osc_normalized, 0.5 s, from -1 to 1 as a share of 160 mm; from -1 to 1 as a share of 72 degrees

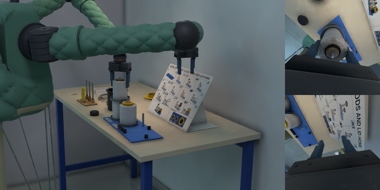R 801 -300 282, 0 0 -100, 95 -32 0, 58. L 603 -19 195, 0 0 -100, 44 -90 0, 76. Base. Camera -720 -1828 697, 61 75 -24, 78 -63 0

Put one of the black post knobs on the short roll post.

[0.000, 0.000, 0.000, 0.000, 0.000, 0.000, -0.06, 0.000, 0.000, 0.000, 0.000, 0.000, 0.000, -0.85, 0.000, 0.000, 0.000]
